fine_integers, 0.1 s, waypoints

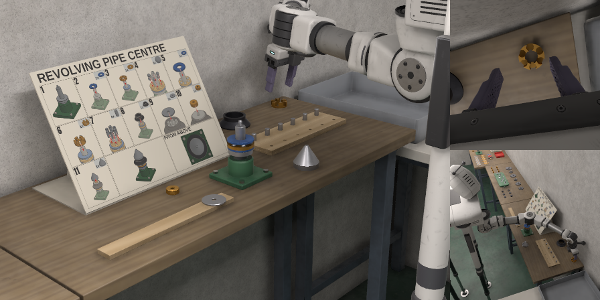R 873 -345 927, 23 0 -97, -7 -100 -1, 68. Base. Camera -402 1193 1524, 65 -67 -37, -72 -69 -2
87255,-34458,92673,-31137,1041,-3688,6833,0,0,0

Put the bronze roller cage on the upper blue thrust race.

87658,-35001,90646,-31189,1854,-3820,6833,4,-26,-4
